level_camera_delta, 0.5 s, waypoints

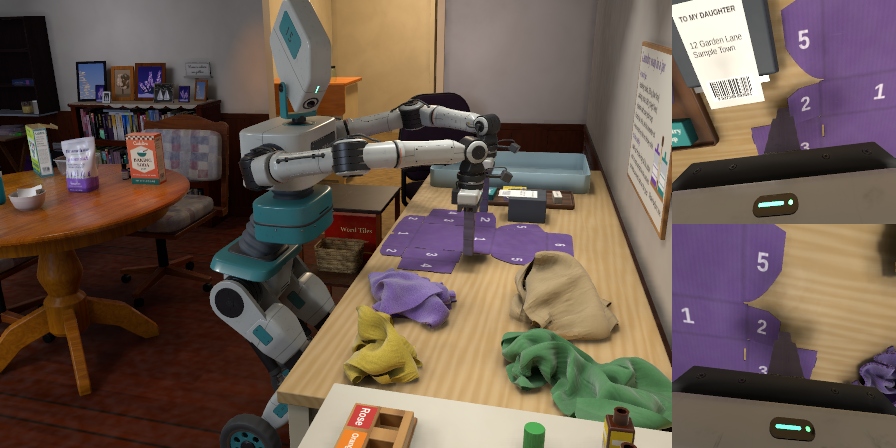R 320 571 1501, -1 100 -1, -32 -1 -95, 0. L 439 570 1857, 1 100 1, -31 1 -95, 0. Base. Camera 609, -1 31 95, 100 3 0

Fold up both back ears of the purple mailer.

R516460548501500500501 L484461453499500500501
